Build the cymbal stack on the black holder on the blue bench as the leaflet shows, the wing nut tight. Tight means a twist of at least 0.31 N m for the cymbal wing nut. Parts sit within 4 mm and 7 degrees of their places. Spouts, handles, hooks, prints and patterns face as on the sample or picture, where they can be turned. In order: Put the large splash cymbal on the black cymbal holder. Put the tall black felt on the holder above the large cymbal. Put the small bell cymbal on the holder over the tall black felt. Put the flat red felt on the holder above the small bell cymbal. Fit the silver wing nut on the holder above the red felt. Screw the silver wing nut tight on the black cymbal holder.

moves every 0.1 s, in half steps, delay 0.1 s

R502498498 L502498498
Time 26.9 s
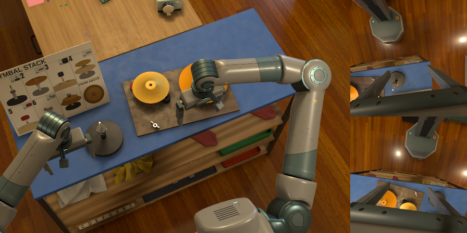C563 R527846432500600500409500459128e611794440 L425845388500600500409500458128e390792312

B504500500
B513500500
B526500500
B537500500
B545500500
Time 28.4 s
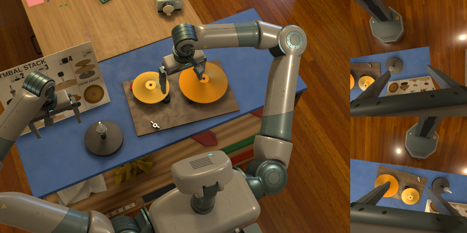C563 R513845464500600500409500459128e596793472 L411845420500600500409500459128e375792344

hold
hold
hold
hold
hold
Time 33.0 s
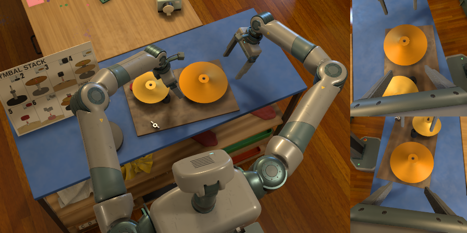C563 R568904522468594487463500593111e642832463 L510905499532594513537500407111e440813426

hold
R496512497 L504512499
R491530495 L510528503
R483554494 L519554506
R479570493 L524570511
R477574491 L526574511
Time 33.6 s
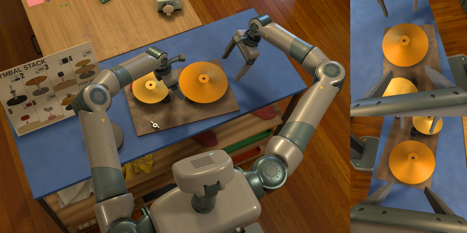C563 R566911522468594487463500593111e640835464 L512911500532594513537500407111e442818428

R479568491 L521566509e533556518
R483550490 L517550504e528544514
R487532492 L510532501e521528509
L506516499
hold
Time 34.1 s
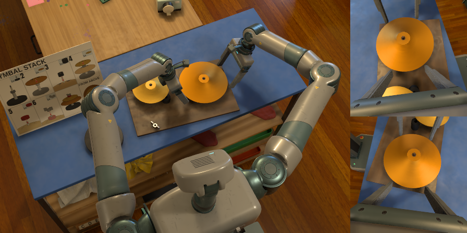C563 R563921521468594487463500593111e639839466 L516921502532594513537500407111e447825430

hold
R500498498500500500461 L498498498500500500461
hold
hold
L504496497
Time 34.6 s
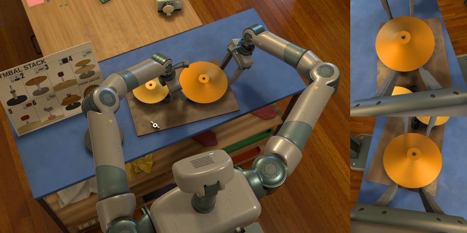C563 R564922521468594487463500593072e639839466 L515922502531594512537500407072e446825430

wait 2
R496480497 L504480497
R493462495 L501462496
R483432490e494472503 L492432489502498498500
R467412482500496502500 L479412477502496498500
R437410466500494502500 L450412456502494498500
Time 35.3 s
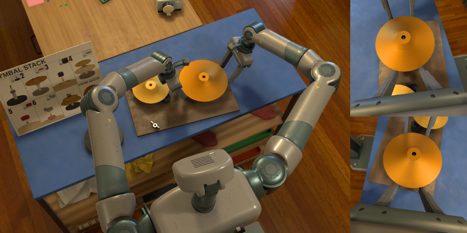C563 R562915521468594487463500593072e639836466 L514915501531594513538500407072e444820429

R408422448500494500500 L421422438500494498500e415424455
R386440432500492500500 L399440424500494498500e400428445
R373450426500492500500 L388450416500494498500
R371456422500492502500 L384456412500494500500
R369458422500492502500 L383460410500494500500
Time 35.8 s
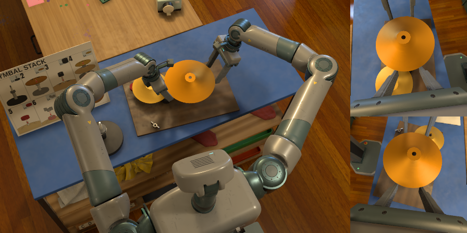C563 R543903510470594486459500591072e632830469 L495903488531594514542500409072e425804418

R369460422500492502500e426474534 L383460410500494500500e394456417
R368462420500492502500e416472535 L383462410500492498500e397460411
R367462421498492502500e410470534 L381462411e401464406
R368462420498492502500 L383462410500494498500e402472400
R368460420498492502500 L384462412500494500500
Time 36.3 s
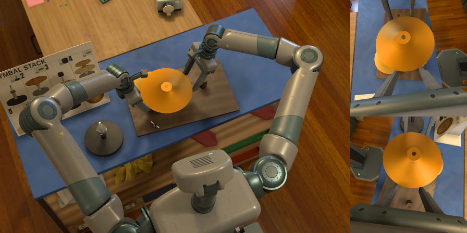C563 R518897496470594485454500589072e618825476 L472896472530594516546500411072e405795400

R368460420500492502500 L383462410500494500500
R368460420500492502500 L383462410500494500500
R367462421500492502500 L383462410500494498500e416496380
R367462421498492502500 L382462413500494500500
R367462421498492502500e372470511 L384462412500494500500
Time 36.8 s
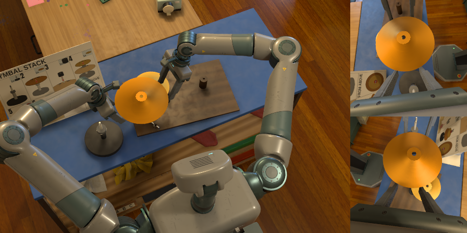C563 R493890482471594483450500586072e597820480 L449890455529594517551500414072e387792377

R368462420498492502500 L384462412500494500500
R369462422500492502500 L386464412500494500500e428538368
R371466422 L388470414500494498500e432550370
R377476425500494502500 L392478417500494500500e437564377
R397500437 L410502431e449570402
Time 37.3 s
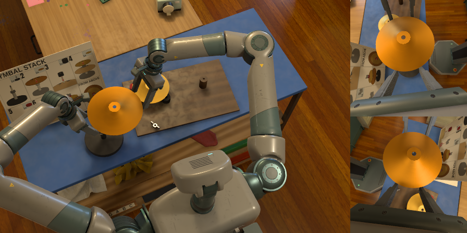C563 R469884467472594482445500584072e573814480 L425884439528594519555500416072e374798351

R423526452498496502500 L435526448
R451550468 L462552469500498500500
R474564483 L484564484
R487564492 L497564492e489544506
R493556495 L502556498e489546509
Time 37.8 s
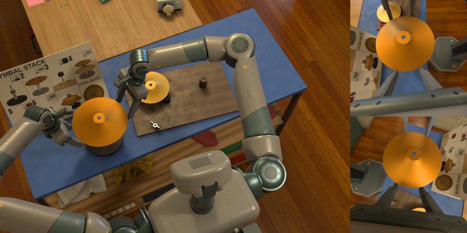C563 R459893462473594481444501583072e562818480 L416893433528594519557500418072e368809342

R497538494 L504538497e491540507
hold
hold
hold
hold
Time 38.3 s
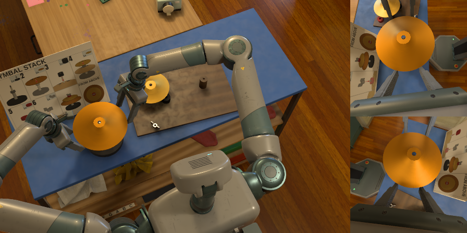C563 R458898461473594481444500583072e561821481 L415898432528594519557500418072e367813342

R500506498 L508506501
R500516500 L508516503
R500530500 L508530503
R500538500 L506538503
R500544498 L506544501
R500546498 L506546501
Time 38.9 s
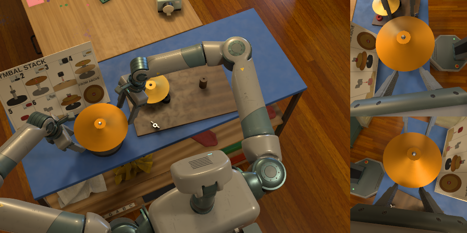C563 R459903462473594481444500583072e561825481 L416903433528594519557500418072e367816344

R500546498 L506546501
R500540498 L506540501
R500528498 L506528499
hold
hold
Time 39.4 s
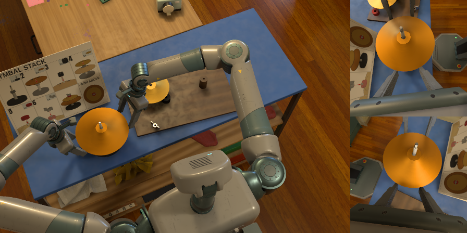C563 R459912462472594481444501583072e560829481 L416912433528594519557500418072e366819345

hold
R502498500500500502539 L502496498502502500539
R502494502 L495494495
R509480505 L489482491e501494492
R513462508e514476500 L487468490
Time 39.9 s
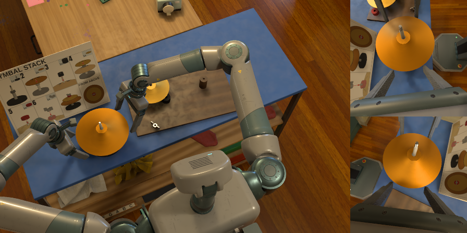C563 R459912462472594481444500583111e561829482 L415912432528594519556500417111e366820344

R526438515500504502500 L482440486
R541426521501508504500 L477418481
R562440530497520510500 L473400479
R578466538496530517460 L473396477
R591496545495540523460 L477410481
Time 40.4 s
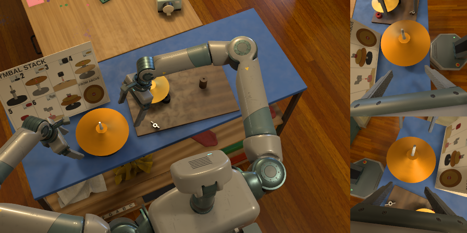C563 R465901465468593482449499586108e574823482 L411899429528594520556501417111e366815336

R593512546495544525468 L484432486
R595518546495546525500e650524490 L491458491498500500500
R595520544495546525500
R595520546495546525500
R595520546495546525500
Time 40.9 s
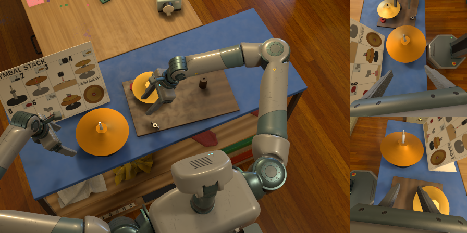C563 R483903475449586493477495597060e603828480 L408888427528594519556500417111e366814333

R597520548495546525500
R597520548495546527500
R597520548495546527500e630550447
R595520546495546525500e618546444
R582516540497540521500 Le503492508
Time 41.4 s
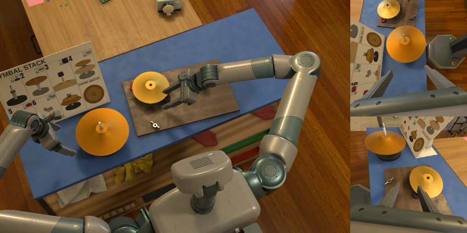C563 R501908484435576508509497600060e630837471 L408888427528594519556500417111e366813333

R567514532498532516500
R541506521500520512500
hold
hold
R502500500500502500500
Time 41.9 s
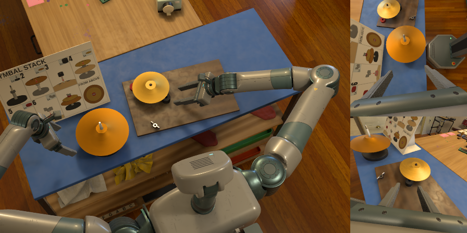C563 R512910490430569519526500596060e640842465 L408888427528594519556500417111e366813333

hold
R502498498
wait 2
R502498500
L502498500
hold
R502498500
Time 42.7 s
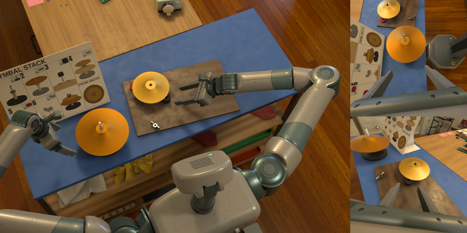C563 R512910490431569519527500596060e640842465 L408888427528594519556500417111e366813333

hold
L502498498
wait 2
R490510501
R478522505
R461540507
R449552511
R445554513
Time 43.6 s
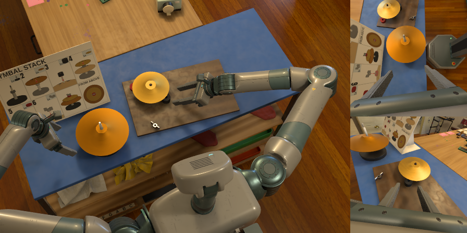C563 R508914491431570519527500596060e635845468 L408888427528594519556500417111e366813333

R449548511
R463536507
R476522503
R488510502
hold
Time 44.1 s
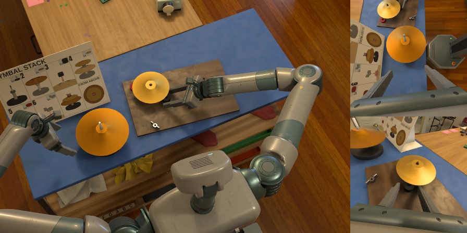C563 R500922493431570519527500596060e628850471 L408888427528594519556500417111e366813333

hold
R502500500500500500468
hold
hold
hold
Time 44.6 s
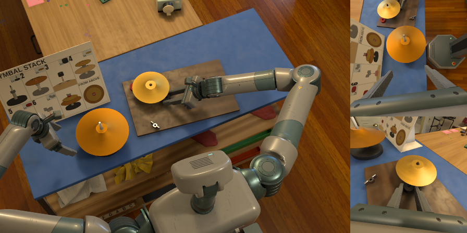C563 R500923493431570519527500596032e627851471 L408888427528594519556500417111e366813333

R500500498500500500496
hold
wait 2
R513498490
R526494482
R539482477500498500500e536482483
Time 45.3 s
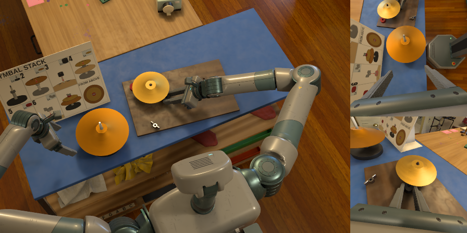C563 R500923493431570519527500596029e629851471 L408888427528594519556500417111e366813333

R539464473500492500500e538468483
R516440466500484500500e518444496
R484420456500474500500
R449418438500468500500
R427424421500464500500
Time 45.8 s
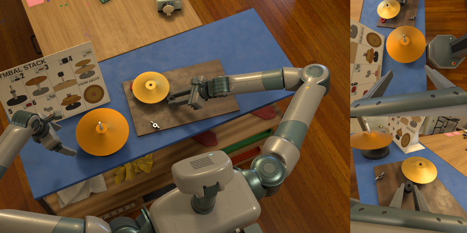C563 R504914487429569513518500598029e632842470 L408888427528594519556500417111e366813333

R413436409500462500500e420452539 Le499500504
R407442403500460500500
R401446406500460500500
R397448409500460500500
R392446415500462500500e377466534
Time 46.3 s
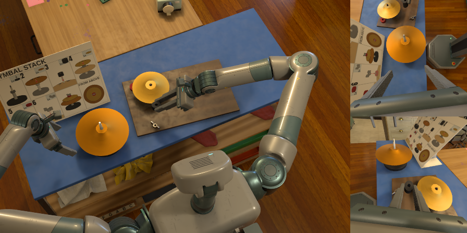C563 R486902470429570495493500600029e615833477 L408888427528594519556500417111e366813333

R387444420500462500500e371470531
R381444427498462500500e364474526
R379444435498460502500
R376446444500460502500
R374446450500462502500
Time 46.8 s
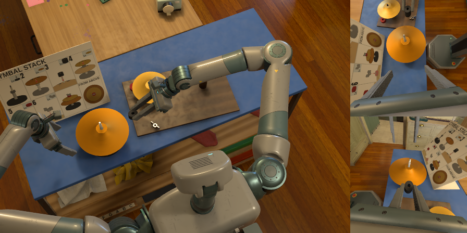C563 R463891456433570476467500594029e589829483 L408888427528594519556500417111e366813333

R377450454500464502500
R383456457500466502500
R407476466500474502500
R434494474500482502500
R464502487
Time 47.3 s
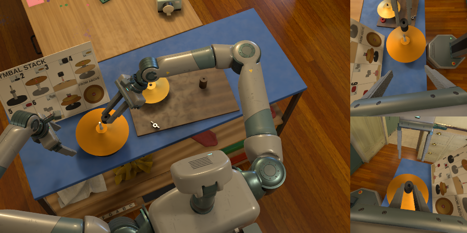C563 R440884448440570462446500584029e565832482 L408888427528594519556500417111e366813333

hold
R498500498
hold
hold
hold
hold
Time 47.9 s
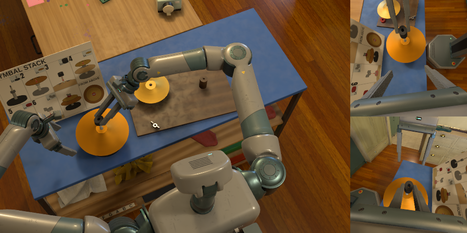C563 R437885447440570460444500583029e562834482 L408888427528594519556500417111e366813333

hold
R504498499
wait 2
R504510499
R504520499
R504534499
R502540500
R504546497e494530497
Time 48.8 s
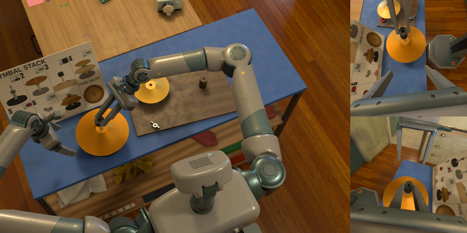C563 R437888447440570460444500583029e562836482 L408888427528594519556500417111e366813333

R504546497e492526499
R504544497e494526499
R504540497e494524499
R504528499
R504516499
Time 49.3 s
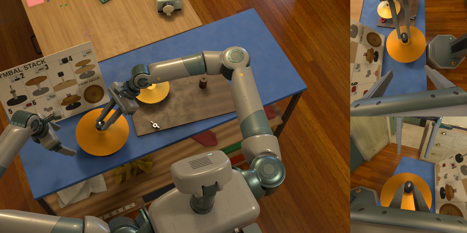C563 R437897447440569460444500583029e562841482 L408888427528594519556500417111e366813333

hold
R504500497500498500496
hold
R502500498500500498497
hold
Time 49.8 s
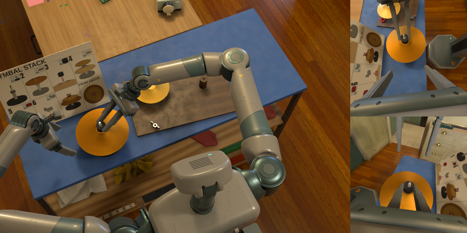C563 R437898447440569460444499583034e562841482 L408888427528594519556500417111e366813333

R502500500500500500500
R502500500500500500497
R502500500500500500509
hold
R502500500500500500500
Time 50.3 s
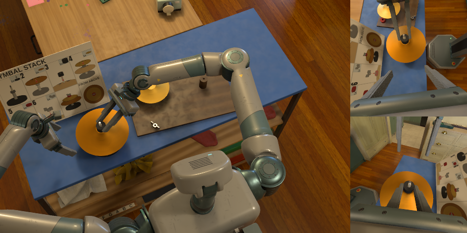C563 R437898447440570460444500583036e562841482 L408888427528594519556500417111e366813333

hold
R502500500500500500509
R502500500500500500522
hold
R502498498
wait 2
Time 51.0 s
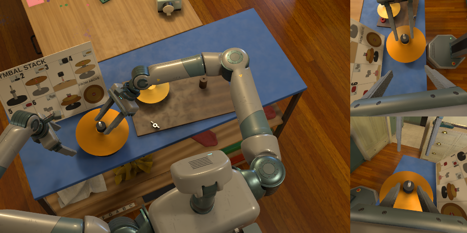C563 R437898447440570460444500583058e562841482 L408888427528594519556500417111e366813333

hold
R508484503 L515500506
R520468512500500500540 L528504514
R540450529502500498540 L552508529
R561446550503500496536 L574512543500500500490e514478573
R580462574507500491500 L592516554e520474594
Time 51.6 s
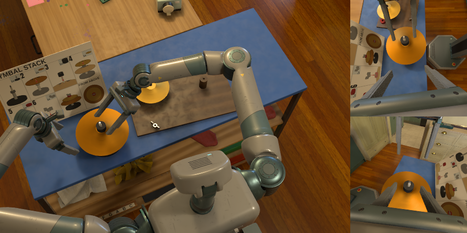C563 R440894450441570460444500583100e566838483 L412889430528594519556500417111e367811339

R593486593508500487500 L603520565e527474609
R600506604510500485500 L606522573e534478621
R603518607512500482500 L605522577e541482626
R605522607512500482500 L602522583e547488629
R605522607512500482500 L598520588e551494626
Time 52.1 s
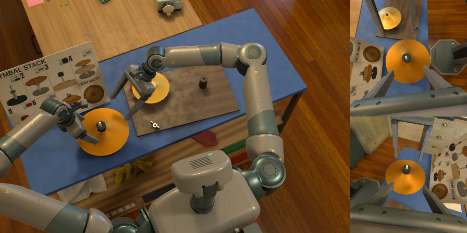C563 R458893468447577465444500583101e580835484 L431893443528594518556499417101e374806361

R605522609512500482500 L593520593e557500626
R605522609514500480500 L587520597e561506623
R605522609514500480500 L582522602e564512619
R605522609514500480500 L577520607e567518614
R605524609514500482500 L571520610e571524610
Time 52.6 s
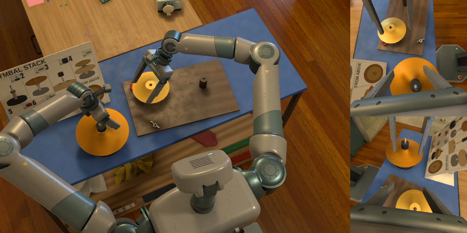C563 R478897490457586471444500583101e589833483 L449898462528594518556499417101e386807385

R605522609514500482500 L565520612e574530605
R601522606514500482500 L559518607e573534597
R594520599512500482500 L553516600e570536586
R577514581510500485500 L541512581e557532567
R558510559509500489500 L530510559e545528551
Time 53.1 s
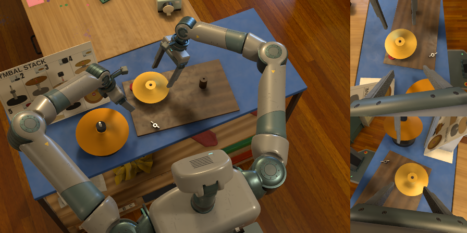C563 R498902511468592478444500583101e594832482 L461902483528594518556499417101e400812403

R537504533 L517504536e528518531
R518502516503500496500
hold
hold
L500498498
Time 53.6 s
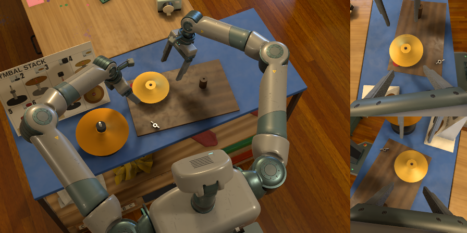C563 R504903517471594481444500583101e594832482 L464903490528594519556500417101e403814407

hold
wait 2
R497496496
R495496495 L497498496
hold
hold
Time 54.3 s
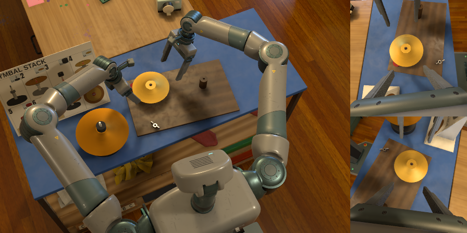C563 R504903517472594481444500583101e594832482 L464903490528594519556500417101e403814406

hold
hold
R495512495 L504512499
R491530491 L508528503
R484554486 L515552508
R480568485 L520568512502500500500
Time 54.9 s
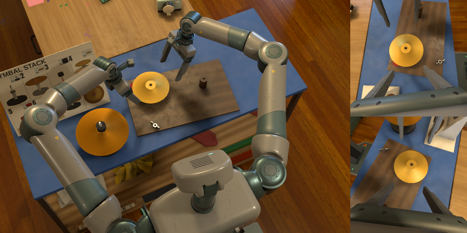C563 R503906516472594481444500583101e593834483 L464905490528594519556500417101e404816408

R478570483 L522574511
R480564485 L519566510
R484548486 L515548506
R491532489 L510530503
L506516501e512516513
